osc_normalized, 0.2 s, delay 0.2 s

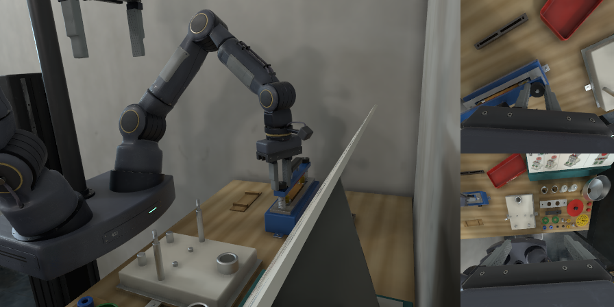R 360 -182 478, 0 0 -100, 0 -100 0, 110. L 498 192 134, 0 0 -100, -53 -85 0, 28. Base. Camera 764 -595 445, -44 86 -26, 90 44 -7

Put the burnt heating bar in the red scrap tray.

[0.000, 0.000, 0.000, 0.000, 0.000, 0.000, -1.00, 0.000, 0.000, 0.000, 0.004, 0.011, -0.650, 0.67, 0.000, 0.000, 0.000]
